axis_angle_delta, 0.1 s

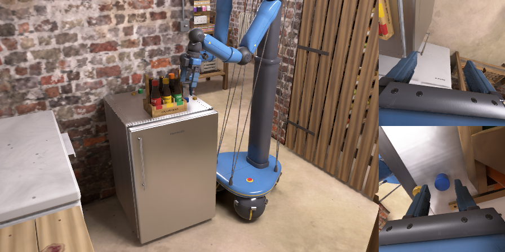R 431 -117 904, 0 0 -100, 97 -25 0, 50. L 620 215 1110, 23 0 -97, 0 100 0, 94. Base. Camera 1426 1537 1626, -47 -77 -44, -85 53 -1

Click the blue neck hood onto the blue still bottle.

right position: 0.0 0.0 -0.5; rotation: -0.11 -0.44 0.89 0.1
left position: 0.0 0.0 0.0
base: 0.0 0.0 0.0
